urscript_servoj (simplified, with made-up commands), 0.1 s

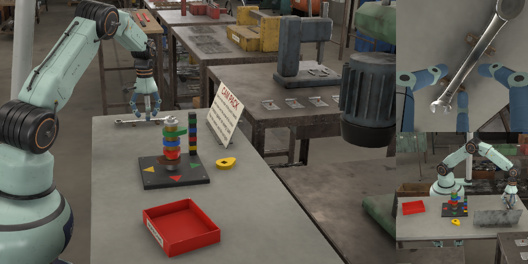R joints -58 40 76 -12 60 -28, 304 494 37, 0 -4 -100, -2 100 -4, 50, tips 0 -31 146, 28 18 146, -29 18 146. Torso joints 162. Base. Camera 186 -1155 640, 17 91 -38, 98 -19 0
servoj([-1.0066, 0.6978, 1.3268, -0.2165, 1.0556, -0.4817])
rq_move(166)
set_thumb([0.000, -0.031, 0.146])
set_index([0.028, 0.018, 0.146])
set_middle([-0.029, 0.018, 0.146])
set_torso([0.162])
set_base([0.000, 0.000, 0.0000])

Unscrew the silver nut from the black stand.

servoj([-1.0110, 0.6788, 1.3111, -0.2125, 1.0916, -0.4855])
rq_move(180)
set_thumb([0.000, -0.028, 0.146])
set_index([0.024, 0.014, 0.146])
set_middle([-0.025, 0.014, 0.146])
